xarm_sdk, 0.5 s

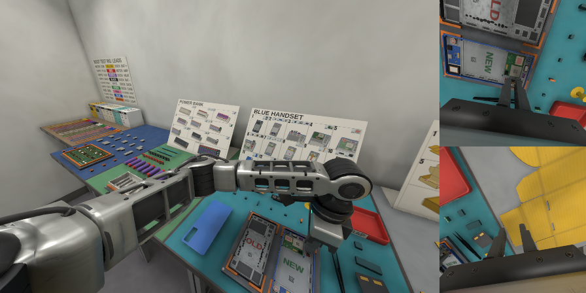R 431 -289 84, 0 0 -100, -18 -98 0, 29. L 418 -43 37, 0 1 -100, 100 -1 0, 9. Base. Camera 119 46 421, 77 45 -46, 50 -87 0
right.set_servo_cartesian([430.9, -288.8, 83.9, 179.8, 0.1, -10.5])
right.set_gripper_position(225)
left.set_servo_cartesian([418.3, -42.6, 36.7, 179.9, -0.4, 89.5])
left.set_gripper_position(68)
base.move(0.0, 0.0, 0.0)

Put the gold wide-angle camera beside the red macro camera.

left.set_servo_cartesian([418.9, -42.4, 29.2, 179.9, -0.3, 89.5])
left.set_gripper_position(0)
